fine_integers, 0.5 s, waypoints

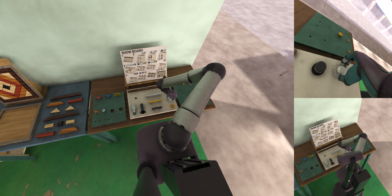R 431 -175 928, 1 0 -100, -33 -94 0, 24, tips 15 26 124, 24 63 125, 5 65 124, -10 43 56, -22 42 51. Base. Head -12 60. Camera 8 140 1752, 49 -10 -87, -20 -98 0
43121,-17454,92819,30943,-5308,106,2373,1512,2560,12407,2353,6349,12485,519,6518,12446,-1046,4284,5619,-2199,4220,5099,0,0,0,-2013,10494

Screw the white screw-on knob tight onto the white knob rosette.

43027,-17374,92848,22375,-22055,41,905,1891,5287,11494,2206,5445,12210,530,5436,11983,-1067,4311,5609,-2159,4223,5098,-7,-8,-4,-2011,10494
